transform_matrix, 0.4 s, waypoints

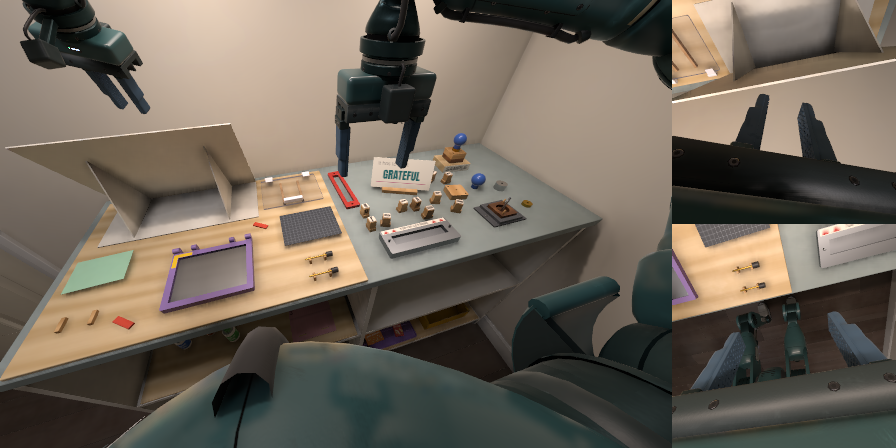R 392 -166 1160, 0 2 -100, 0 -100 -2, 89. L 675 230 1196, 36 5 -93, 34 92 19, 32. Base. Camera 107 -23 1342, 67 -20 -71, -28 -96 0
right matrix: 1.000 -0.001 0.004 0.392 -0.001 -1.000 0.018 -0.166 0.004 -0.018 -1.000 1.160; gripper: 0.089
left matrix: -0.867 0.343 0.361 0.675 0.387 0.920 0.055 0.230 -0.314 0.188 -0.931 1.196; gripper: 0.032
base: 0.000 0.000 0.000

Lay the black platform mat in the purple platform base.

right matrix: 1.000 -0.006 0.031 0.433 -0.009 -0.996 0.085 -0.164 0.030 -0.085 -0.996 1.103; gripper: 0.032
left matrix: -0.526 0.798 0.294 0.613 0.819 0.569 -0.080 0.169 -0.231 0.198 -0.952 1.180
